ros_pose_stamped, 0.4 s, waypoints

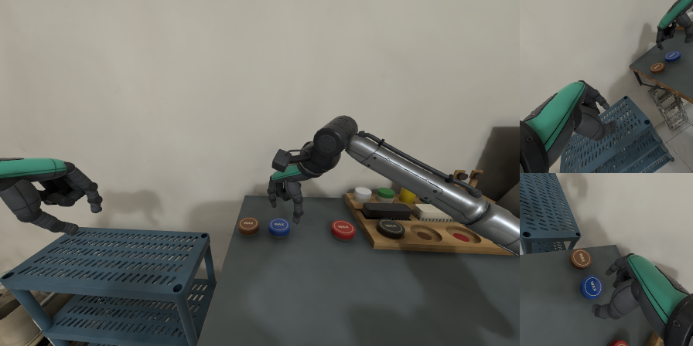R 599 -2 71, -1 -1 -100, 76 65 -1, 44, tips 15 7 124, 15 87 125, 6 44 74, -10 40 66, -21 39 60. L 432 328 159, 23 -15 -96, -95 16 -25, 14, tips 15 -26 124, 15 -68 125, 6 -43 74, -10 -40 66, -21 -39 60. Base. Head 6 10. Camera 204 10 342, 91 10 -40, 10 -99 -2
right_pose: {position: {x: 0.5990, y: -0.0019, z: 0.0713}, orientation: {x: -0.419, y: -0.908, z: 0.004, w: 0.002}}
right_gripper: {position: 0.0436}
right_thumb: {thumb_x: 0.0153, thumb_y: 0.0067, thumb_z: 0.1242}
right_index: {index_x: 0.0152, index_y: 0.0868, index_z: 0.1254}
right_middle: {middle_x: 0.0065, middle_y: 0.0437, middle_z: 0.0737}
right_ring: {ring_x: -0.0100, ring_y: 0.0400, ring_z: 0.0659}
right_little: {little_x: -0.0212, little_y: 0.0394, little_z: 0.0597}
left_pose: {position: {x: 0.4325, y: 0.3282, z: 0.1587}, orientation: {x: -0.633, y: 0.762, z: -0.132, w: 0.041}}
left_gripper: {position: 0.0145}
left_thumb: {thumb_x: 0.0150, thumb_y: -0.0261, thumb_z: 0.1243}
left_index: {index_x: 0.0152, index_y: -0.0678, index_z: 0.1254}
left_middle: {middle_x: 0.0064, middle_y: -0.0434, middle_z: 0.0743}
left_ring: {ring_x: -0.0100, ring_y: -0.0402, ring_z: 0.0659}
left_little: {little_x: -0.0212, little_y: -0.0389, little_z: 0.0596}
base: {forward: 0.0000, left: 0.0000, turn_left: 0.000}
head: {pan: 0.105, tilt: 0.174}

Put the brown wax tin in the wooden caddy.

right_pose: {position: {x: 0.5997, y: 0.0753, z: 0.0595}, orientation: {x: -0.419, y: -0.908, z: -0.001, w: 0.001}}
right_gripper: {position: 0.0440}
right_thumb: {thumb_x: 0.0153, thumb_y: 0.0068, thumb_z: 0.1242}
right_index: {index_x: 0.0152, index_y: 0.0872, index_z: 0.1254}
right_middle: {middle_x: 0.0065, middle_y: 0.0439, middle_z: 0.0733}
right_ring: {ring_x: -0.0101, ring_y: 0.0400, ring_z: 0.0655}
right_little: {little_x: -0.0217, little_y: 0.0395, little_z: 0.0592}
left_pose: {position: {x: 0.4324, y: 0.3281, z: 0.1593}, orientation: {x: -0.633, y: 0.762, z: -0.133, w: 0.041}}
left_thumb: {thumb_x: 0.0150, thumb_y: -0.0263, thumb_z: 0.1242}
left_index: {index_x: 0.0152, index_y: -0.0680, index_z: 0.1252}
left_middle: {middle_x: 0.0064, middle_y: -0.0435, middle_z: 0.0745}
left_ring: {ring_x: -0.0100, ring_y: -0.0401, ring_z: 0.0659}
left_little: {little_x: -0.0209, little_y: -0.0389, little_z: 0.0596}
